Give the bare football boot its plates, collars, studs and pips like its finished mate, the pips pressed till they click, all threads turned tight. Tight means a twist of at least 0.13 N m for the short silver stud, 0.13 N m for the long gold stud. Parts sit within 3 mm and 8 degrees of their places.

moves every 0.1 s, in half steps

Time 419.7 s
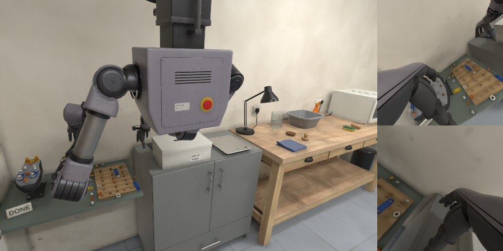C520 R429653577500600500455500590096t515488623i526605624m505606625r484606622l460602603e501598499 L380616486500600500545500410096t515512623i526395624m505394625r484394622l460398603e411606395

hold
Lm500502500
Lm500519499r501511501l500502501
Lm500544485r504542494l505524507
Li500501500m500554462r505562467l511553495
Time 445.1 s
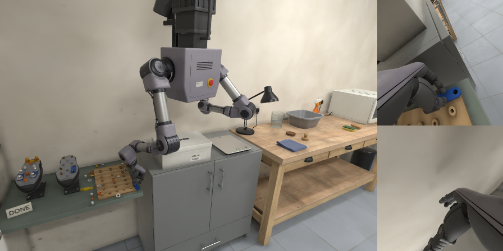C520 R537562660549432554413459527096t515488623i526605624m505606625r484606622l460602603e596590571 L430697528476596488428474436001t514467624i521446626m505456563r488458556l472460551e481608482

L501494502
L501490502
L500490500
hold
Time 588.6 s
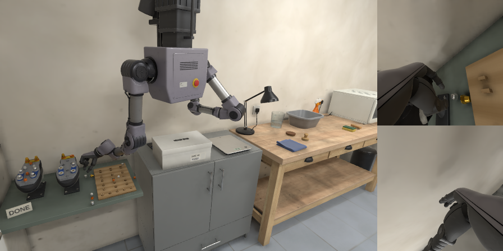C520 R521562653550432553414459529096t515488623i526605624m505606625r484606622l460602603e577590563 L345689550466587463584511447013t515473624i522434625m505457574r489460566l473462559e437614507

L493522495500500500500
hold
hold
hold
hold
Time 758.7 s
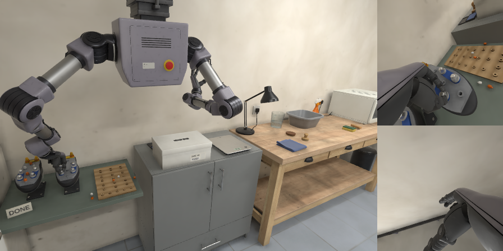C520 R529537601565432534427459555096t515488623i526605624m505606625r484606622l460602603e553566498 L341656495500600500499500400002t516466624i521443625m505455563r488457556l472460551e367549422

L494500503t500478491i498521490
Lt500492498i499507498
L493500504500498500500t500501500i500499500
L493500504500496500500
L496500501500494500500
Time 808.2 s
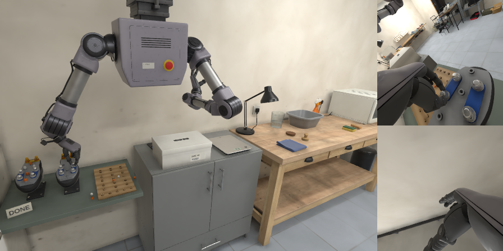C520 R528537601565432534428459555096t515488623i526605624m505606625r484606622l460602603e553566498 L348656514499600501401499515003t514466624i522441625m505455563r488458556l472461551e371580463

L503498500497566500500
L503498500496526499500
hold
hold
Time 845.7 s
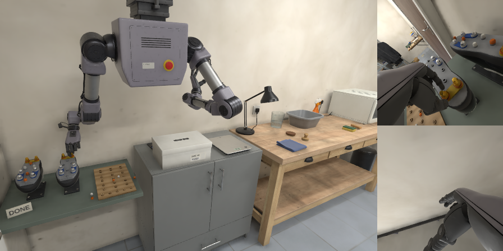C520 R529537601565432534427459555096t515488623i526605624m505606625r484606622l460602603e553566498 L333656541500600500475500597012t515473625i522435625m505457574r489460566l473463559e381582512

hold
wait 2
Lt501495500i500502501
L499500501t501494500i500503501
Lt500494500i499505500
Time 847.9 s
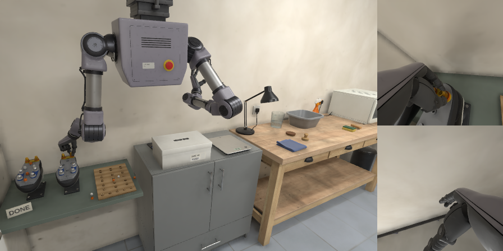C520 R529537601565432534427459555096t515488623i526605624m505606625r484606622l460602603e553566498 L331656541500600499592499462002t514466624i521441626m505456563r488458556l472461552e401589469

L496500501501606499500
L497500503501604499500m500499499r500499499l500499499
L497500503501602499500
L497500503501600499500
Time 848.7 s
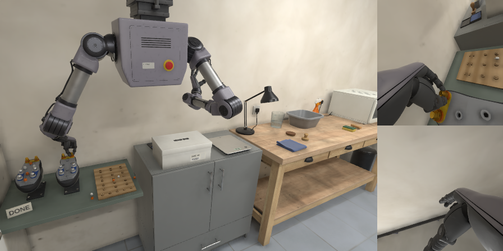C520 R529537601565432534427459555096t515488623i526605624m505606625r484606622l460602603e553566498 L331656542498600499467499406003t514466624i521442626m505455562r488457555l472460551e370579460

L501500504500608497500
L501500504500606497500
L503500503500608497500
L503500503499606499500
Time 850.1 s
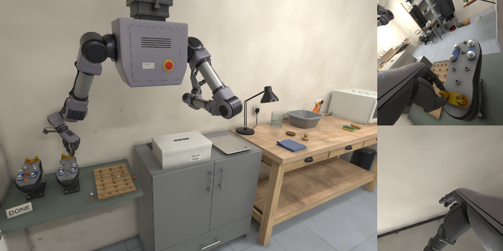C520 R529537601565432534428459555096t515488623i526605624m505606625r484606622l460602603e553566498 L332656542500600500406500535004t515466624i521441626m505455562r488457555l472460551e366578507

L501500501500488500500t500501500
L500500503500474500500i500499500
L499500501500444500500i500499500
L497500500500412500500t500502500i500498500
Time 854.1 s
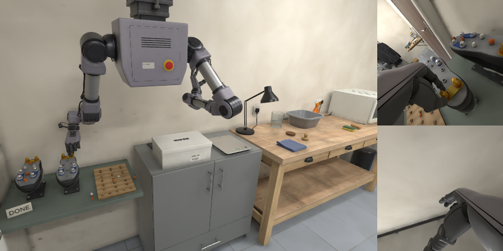C520 R529537601565432534428459555096t515488623i526605624m505606625r484606622l460602603e553566498 L333656541500600500476500597005t515468625i521441626m505457574r489460566l473462559e381582512

L501500499500530500500t502488496i499513495m500500497r500500497l500500497
L500500500500556500500t502485495i499515494
L499502499500580500500t501486495m500500497r500500497l500500498
L499502499500596500500t501485495i499516494m500500497r500500497l500500498
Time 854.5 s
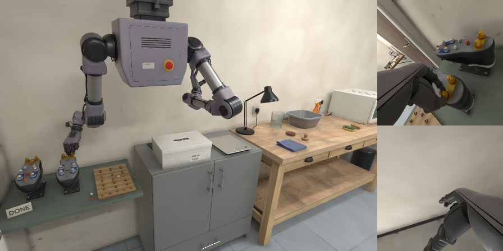C520 R529537601565432534428459555096t515488623i526605624m505606625r484606622l460602603e553566498 L332656541501600500521500598002t514466624i521442626m505456570r489460562l473462556e388585508

L500500497500604500500m500500497l500500498
L499500499501606501500t503486496m500500497r500500497l500500498
L499500499501608501500
L499500499501606501500i499515494m500500497r500499497l500499498
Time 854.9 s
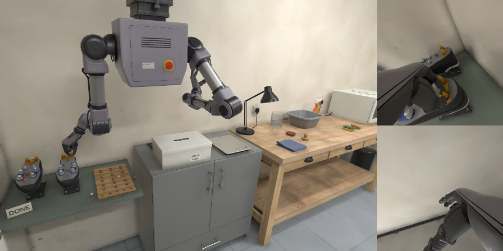C520 R529537601565432534428459555096t515488623i526605624m505606625r484606622l460602603e553566498 L332656540501600500584499554002t514466624i521442626m505456567r489460559l473462554e399590493

L499500499501608501500
L499500501501606501500m500500497r500499498l500499498
L499502501501606501500
L499500501501608499500
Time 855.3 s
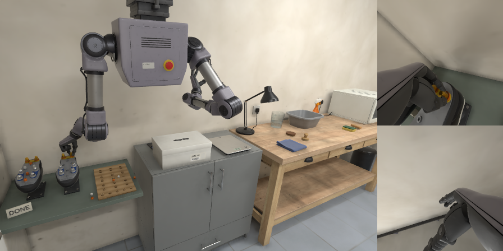C520 R529537601565432534428459555096t515488623i526605624m505606625r484606622l460602603e553566498 L331656541500600499598500480002t514466624i521442626m505456564r488459557l473461552e402590473

L499500501501606499500m500499499r500499499l500499499
L499500501503606500500
L499500501503604500500
L499500501501600499500
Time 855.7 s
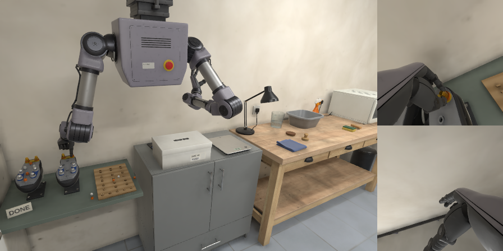C520 R529537601565432534427459555096t515488623i526605624m505606625r484606622l460602603e553566498 L331656541499600499557500418003t514467624i521442626m505455563r488458556l472460551e392585459

L500500503501600499500
L500500503500602497500
L500500503500604497500
L501500501500606497500
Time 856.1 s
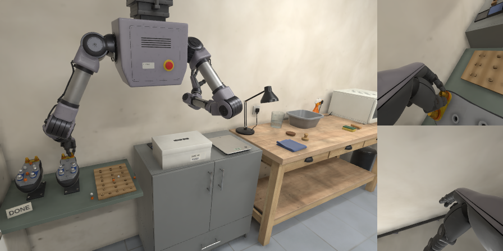C520 R529537601565432534427459555096t515488623i526605624m505606625r484606622l460602603e553566498 L331656542499600499495499400003t514467624i521443626m505455563r488458556l472460551e374580458

L501500501500608497500
L501500501500606497500
L501500501500606497500
L501500501499608499500
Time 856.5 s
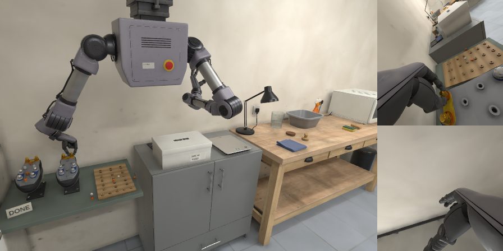C520 R529537601565432534428459555096t515488623i526605624m505606625r484606622l460602603e553566498 L331656542499600500420499440003t514467624i521442626m505455563r488458556l472460551e363578474

L501500501499606499500
L501500501499608499500
L503500500497606500500
L503500500497604500500
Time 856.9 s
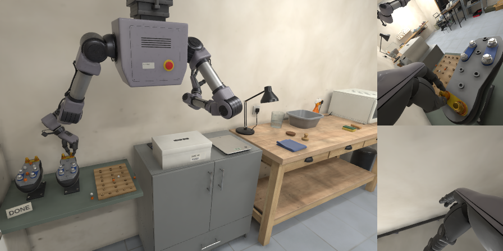C520 R529537601565432534428459555096t515488623i526605624m505606625r484606622l460602603e553566498 L332656542499600501401499513003t514466624i521442626m505455563r488458556l472460551e363578498

L501500501497572500500
L501500501497530500500
hold
Lt504485495r500499500
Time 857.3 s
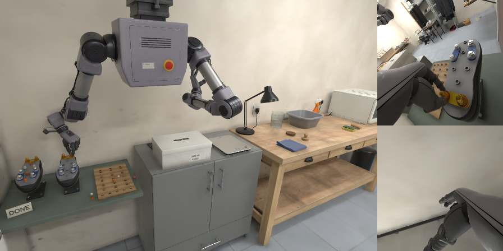C520 R529537601565432534428459555096t515488623i526605624m505606625r484606622l460602603e553566498 L332656542500600500406500535003t514466624i521442626m505455563r488458556l472460551e366578507

L500500503500500500500t503487496i499513495
Lt501495499i499506498r500500499
Lt499500500i500499500r500501500
L500500500500488500500t500501500
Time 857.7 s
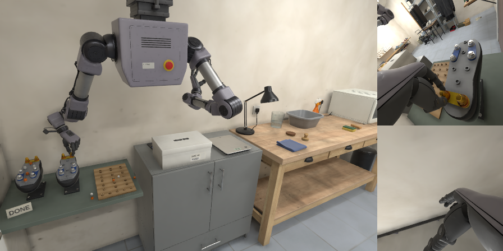C520 R529537601565432534428459555096t515488623i526605624m505606625r484606622l460602603e553566498 L332656542500600500406500534005t514467625i522440626m505455563r488458556l472460551e366578507

L500500500500474500500t500501500
L497500500500444500500t500501500i500500499
L497502500500412500500t500502500i500498500
L496500499500396500500t500506500i500494500m500501502r500501502l500501502
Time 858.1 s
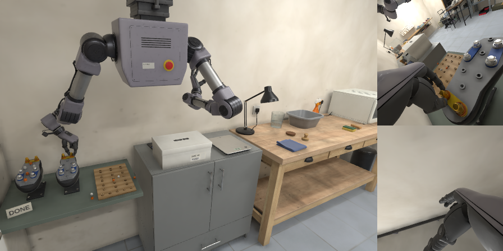C520 R529537601565432534427459555096t515488623i526605624m505606625r484606622l460602603e553566498 L332656542499600499401499487008t514470625i522438626m505455563r488458556l472460551e363578497

L496500499503390500500t501505500m500501506r500501505l500501504
L499500499503390500500t501502500m500502507r500502506l500501504
L500500497501390499500i500500499m500500506r500501506l500501505
L499500499503390500500t500499500m500500505r500501505l500501504
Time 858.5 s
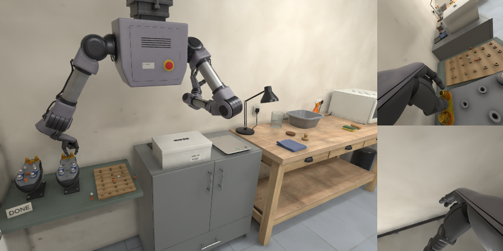C520 R529537601565432534427459555096t515488623i526605624m505606625r484606622l460602603e553566498 L331656542500600498440498420012t515473625i522434625m505457571r489460563l473462557e364579473

L497500497503390500500i500501500m500499504l500501503
L499500496503392500500r500500502
L500500497503392500500l500500501
L501500496503394503500
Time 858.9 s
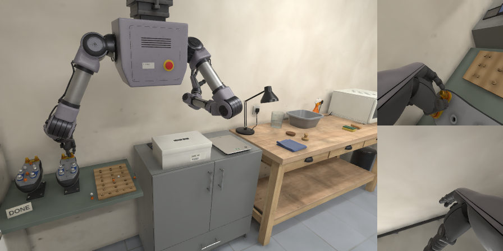C520 R529537601565432534428459555096t515488623i526605624m505606625r484606622l460602603e553566498 L331656541501600499515499401012t515473625i522435626m505456574r489460566l473462559e375580457

L503500497501396504500
L503500497500398503500
L501500499500398503500
L501500499500394503500
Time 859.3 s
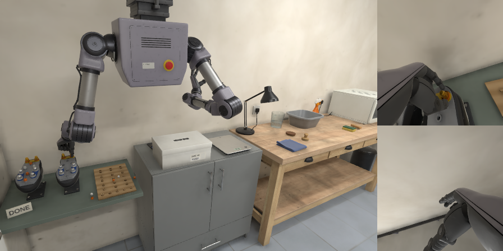C520 R529537601565432534428459555096t515488623i526605624m505606625r484606622l460602603e553566498 L331656541501600500579499438012t515473625i522435626m505456574r489460566l473462559e394586461

L503500500500394503500
L503500500499390501500
L503500500499388501500
L503498500497392503500
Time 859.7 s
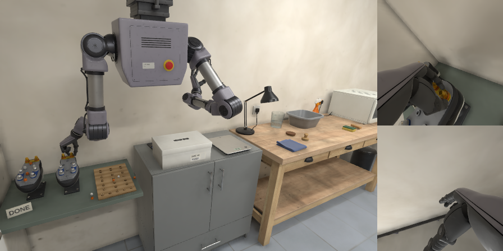C520 R529537601565432534428459555096t515488623i526605624m505606625r484606622l460602603e553566498 L332656541501600501599499513012t515472625i522435626m505456574r489460566l473462559e403590476

L503498500496392501500
L503500500497390500500
L501500501497390500500
L503498503497390500500
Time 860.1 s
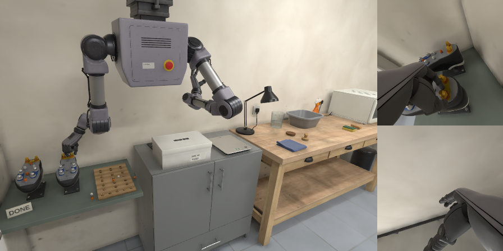C520 R529537601565432534427459555096t515488623i526605624m505606625r484606622l460602603e553566498 L332657541500600501560499580012t515472625i522435626m505456574r489460566l473462559e398589496

L503496503497390500500
L501498501499390499500
L501498501497390497500
L501498501497416497500
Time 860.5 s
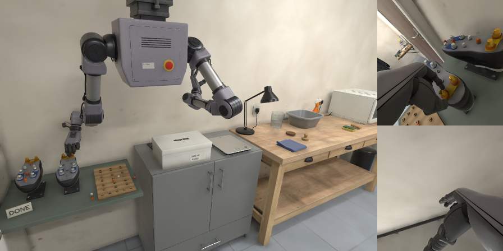C520 R529537601565432534427459555096t515488623i526605624m505606625r484606622l460602603e553566498 L332656541499600501486499599012t515472625i522435626m505456574r489460566l473462559e384584510

L500496500497458497500
L501498499499488499500
hold
L500500500
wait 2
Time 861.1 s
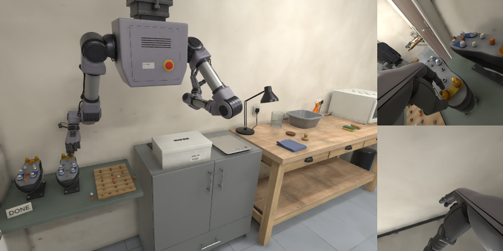C520 R529537601565432534428459555096t515488623i526605624m505606625r484606622l460602603e553566498 L333656541500600500475500597012t515472625i522435626m505456574r489460566l473462559e381582512

hold
Lt500498500i500502500
Lt500494500i499506500
hold
Lt500495500i499506500
L500500500500502500500t500499500i500502500
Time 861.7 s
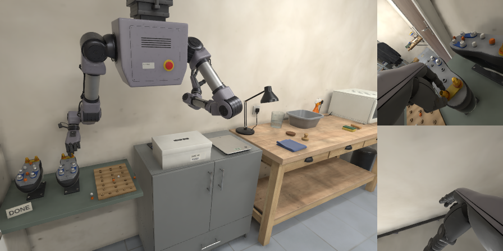C520 R529537601565432534428459555096t515488623i526605624m505606625r484606622l460602603e553566498 L333656541500600500475500597005t515468625i522440626m505456574r489460566l473462559e381582513

L500500500500508500500t501494498i500507497m500500499
L499502499500530500500t502489496i499512495m500500497r500500497l500500497
L499502499500556500500t502485495i499515494
L500500497500578500500m500500497r500500497
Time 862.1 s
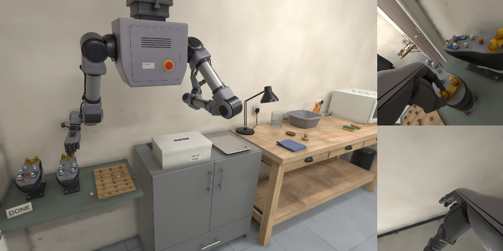C520 R529537601565432534428459555096t515488623i526605624m505606625r484606622l460602603e553566498 L332656541500600500496500600003t514466624i521441625m505456572r489460563l473462557e384584511

L499500499500592500500m500500497r500500497l500500498
L499500499500596500500m500500497l500500498
L499500499501600501500m500500497r500500497l500500498
L499500499501600501500m500500497r500499497l500499498
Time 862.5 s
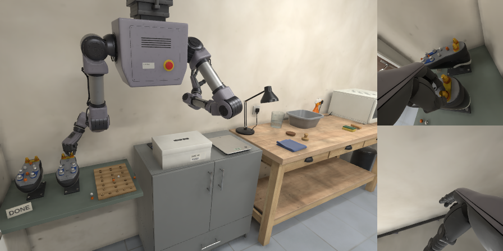C520 R529537601565432534428459555096t515488623i526605624m505606625r484606622l460602603e553566498 L332656541501600500554499584002t514466624i521442625m505456568r489460561l473462555e396589498

L499500499501600501500
L497500500501598501500m500500497r500499498l500499498
L497500500501600501500
L497500500501600501500
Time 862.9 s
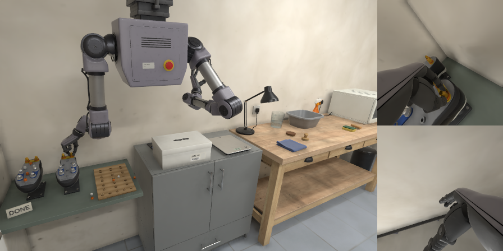C520 R529537601565432534428459555096t515488623i526605624m505606625r484606622l460602603e553566498 L332656541501600499599500516002t514466624i521442625m505456564r488459557l473461552e403590480

L497500500503600500500m500499498r500499499l500499499
L496500501501600499500
L497500503501598499500
L499500501503598500500
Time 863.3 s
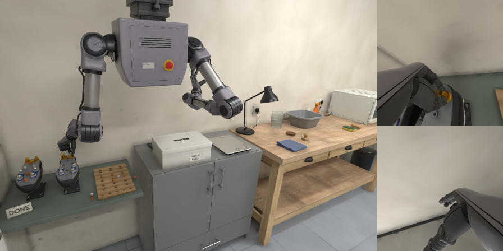C520 R529537601565432534427459555096t515488623i526605624m505606625r484606622l460602603e553566498 L331656541500600498585499447003t514466624i521442625m505455562r488458556l472460551e398588464

L499500501503600500500
L499500504501602499500
L499500504500602497500
L500500503500602497500
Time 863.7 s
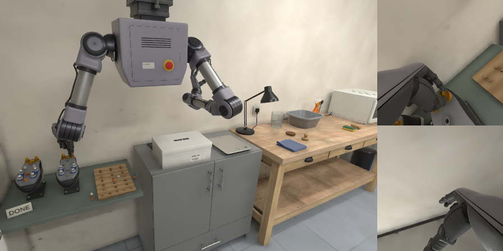C520 R529537601565432534427459555096t515488623i526605624m505606625r484606622l460602603e553566498 L331656541498600499526499404003t514467624i521442625m505455562r488458556l472460551e382582457

L500500503501592496500
L500500503501560496500
hold
hold
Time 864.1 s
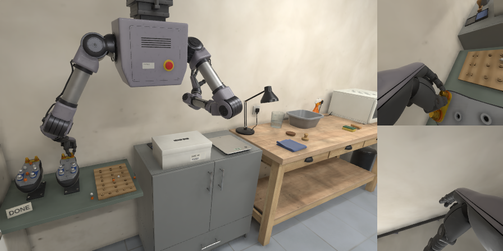C520 R529537601565432534427459555096t515488623i526605624m505606625r484606622l460602603e553566498 L331656542499600500482500402003t515467624i521442625m505455562r488458556l472460551e371579459

hold
Lt501489497i499510497r500499499
L501500501500498500500t501496499i500503499r500499500
L500500500500486500500t500501500i500499500r500501500
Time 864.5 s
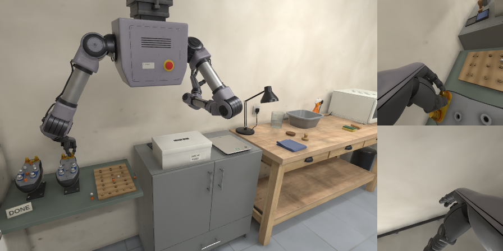C520 R529537601565432534428459555096t515488623i526605624m505606625r484606622l460602603e553566498 L331656542500600500483500401004t515467624i521442626m505455562r488457556l472460551e371579459

L500500500500470500500r500501501
L501502499500442500500i500499500
L501502499500416500500t500501500i500499500
L503502497500402500500t500503500i500497500
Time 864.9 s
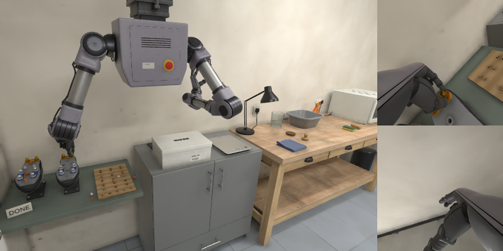C520 R529537601565432534428459555096t515488623i526605624m505606625r484606622l460602603e553566498 L331656541500600499531499405008t515470625i522439626m505455562r488458557l472460551e380581457

L501500499500402500500t501504500i501496500
L501500499501400501500i500497499
L501500499500402503500t500501500i500498500m500501504r500501503l500501503
L501500499499400501500m500501506r500501505l500501504
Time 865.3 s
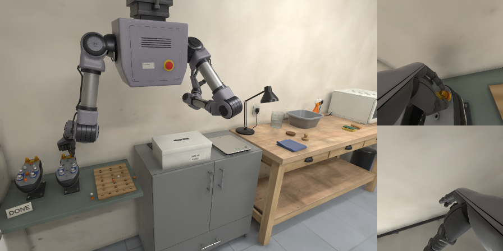C520 R529537601565432534428459555096t515488623i526605624m505606625r484606622l460602603e553566498 L331656541501600500587499450012t515473625i522435625m505456565r488459559l473461553e396587463

L501500499499400501500m500500506r500501505l500501505
L501500499499402501500m500500506r500501505l500501504
L503500500499406501500m500500505r500501504l500501504
L501500501499440501500m500501504
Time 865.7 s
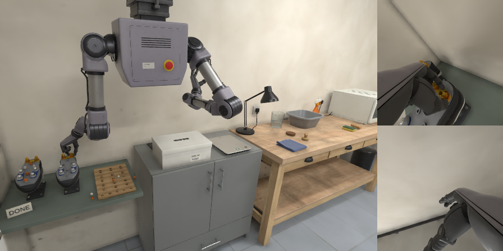C520 R529537601565432534428459555096t515488623i526605624m505606625r484606622l460602603e553566498 L331656541501600501600499509012t515473625i522435626m505456572r489460564l473462558e403590477

Lr500500502
L500500497497496500500
L500500500m500500501
hold
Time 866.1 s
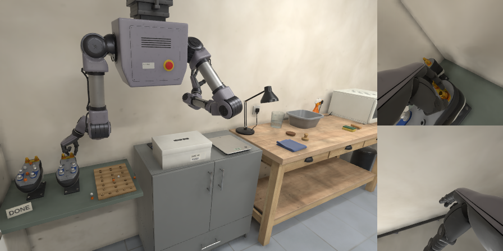C520 R529537601565432534428459555096t515488623i526605624m505606625r484606622l460602603e553566498 L332656541500600500598500519012t515473625i522435626m505457574r489460566l473462559e403590480

hold
hold
hold
L501500499500496500500t500496500i500504500
L501500499500492500500t500494500i500505500
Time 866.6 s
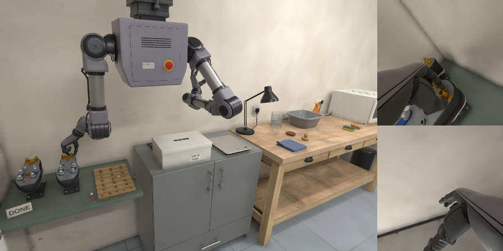C520 R529537601565432534428459555096t515488623i526605624m505606625r484606622l460602603e553566498 L332656540500600500598500521009t515471625i522437626m505457574r489460566l473462559e403590481

L500500500500492500500i500506500
L500500500500498500500t500495500i500506500
Lt500499499i500502499
L500500500500506500500t501487496i499512495m500500498r500500498l500500499
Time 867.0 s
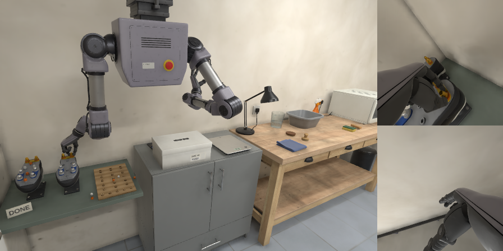C520 R529537601565432534428459555096t515488623i526605624m505606625r484606622l460602603e553566498 L332656541500600500597500522004t515468625i522440626m505457574r489460566l473462559e403590481

L500500500500528500500t502476491i498523489m500500497r500500497l500500497
L499500499500556500500t504470487i498529485m500500497r500500497
L497500500500580500500m500500497r500500497l500500498
L497500500500592500500t505471487i498529485m500500497r500500497l500500498
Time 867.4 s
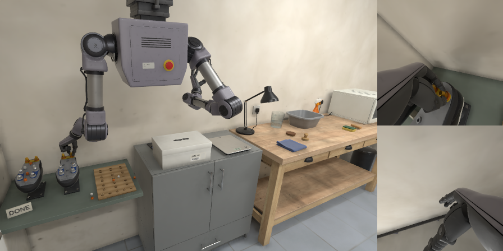C520 R529537601565432534427459555096t515488623i526605624m505606625r484606622l460602603e553566498 L331656541500600499598499478001t514465624i521442625m505457570r489460562l473462556e402589473

L497500500500598500500m500500497r500500497l500500498
L497500500501600499500m500500497r500500497l500500498
L499500501501602499500
L497500503503594500500m500500497r500499497l500499498
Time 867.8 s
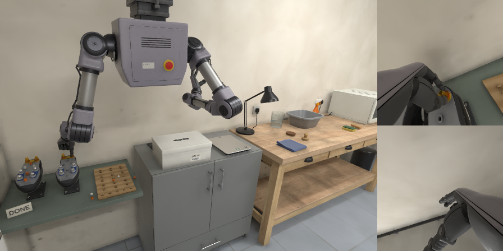C520 R529537601565432534427459555096t515488623i526605624m505606625r484606622l460602603e553566498 L331656541500600499559499419002t516466624i521441625m505457567r489460559l473462554e393586460

L500500503503560500500
hold
L501500501500506500500t501470486m500499498r500499499l500499498
hold
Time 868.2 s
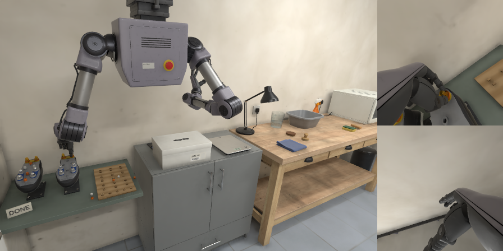C520 R529537601565432534427459555096t515488623i526605624m505606625r484606622l460602603e553566498 L331656541499600500544500410003t517466624i521441625m505456564r488458556l472461552e387583457

hold
L500500503501524499500
L500500503501544499500
L494498500500534500500
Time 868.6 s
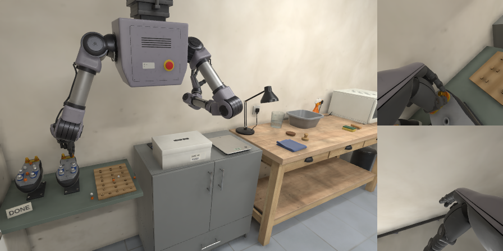C520 R529537601565432534427459555096t515488623i526605624m505606625r484606622l460602603e553566498 L332656541500600500527500404002t516466624i521443625m505456563r488458556l472460551e383582456

L493498501500514500500
hold
hold
L493498501499500501500t501477491i498521490r500499500
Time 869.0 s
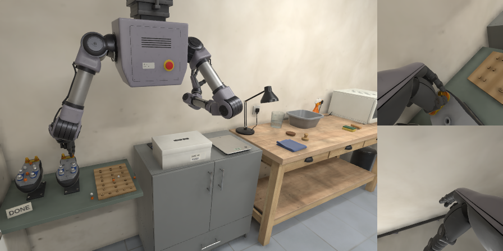C520 R529537601565432534427459555096t515488623i526605624m505606625r484606622l460602603e553566498 L332656541501600500524500403002t516466624i521443625m505456563r488458556l472460551e381581456

L493496501499498501500t500492498i499507498
L493490501499486501500t500501500i500499500r500501500
L493484501499470501500r500501500
L494474500499442501500t500500499i500500499
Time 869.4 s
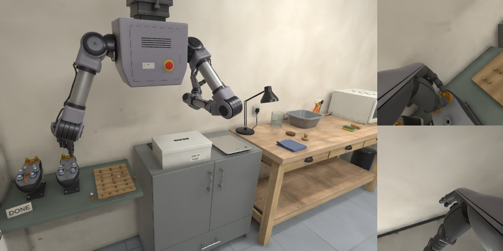C520 R528537601565432534428459555096t515488623i526605624m505606625r484606622l460602603e553566498 L331654541500600499539499408004t516468624i521441625m505456563r488458556l472460551e383582456

L497468497500416500500t500500499i500499500
L501478496501402501500t500503500i500497500m500500501
L494488494500400503500t499505500i500494500m500501505r500501505l500501504
L487494493499396501500t499504501m500500506r500502506
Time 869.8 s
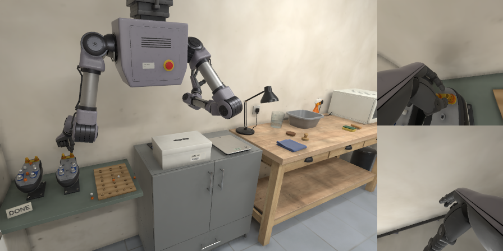C520 R529537601565432534428459555096t515488623i526605624m505606625r484606622l460602603e553566498 L330650540501600500590499456009t515471624i522437625m505456566r488459559l473461553e396586461

L482498490499396501500m500500506r500501507l500501505
L479498487499396501500m500500506r500500505l500501505
L478498486499396501500
L476498487499394501500r500500502
